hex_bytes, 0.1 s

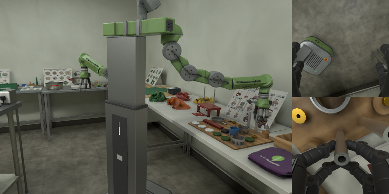R 736 435 1302, 0 100 0, 10 0 100, 10, tips 18 -12 145, 18 14 146, -18 5 145, -18 -5 145. L -515 327 1800, 0 100 0, 7 0 100, 126, tips 18 74 147, 18 -74 147, -18 -74 147, -18 74 147. Base. Camera 530, 0 22 98, 100 -1 0

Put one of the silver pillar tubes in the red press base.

80080076F800800800FFF800800800800800800800800800800800800800800800800800800000800800800800800800800800800800800800800800800
